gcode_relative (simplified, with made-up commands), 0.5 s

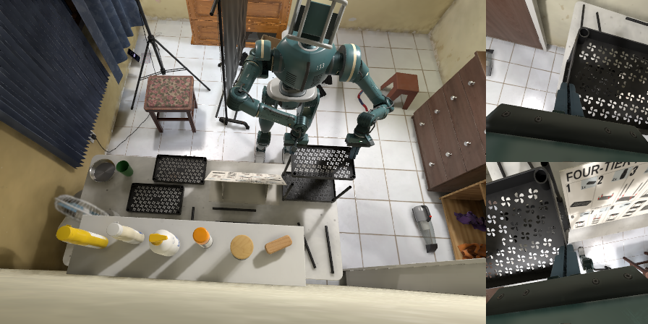R 453 -37 336, 17 -1 -99, -1 -100 1, 2. L 462 271 332, 49 -1 -87, -1 -100 1, 2. Base. Camera 1050 -283 1582, -39 0 -92, -4 100 2

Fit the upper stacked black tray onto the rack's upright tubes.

T1 G91 G1 X13.0 Y-0.9 Z-2.5 A0.0 B0.0 C0.0 S0.4
T2 G91 G1 X13.0 Y-1.4 Z-2.2 A0.0 B0.0 C0.0 S0.4
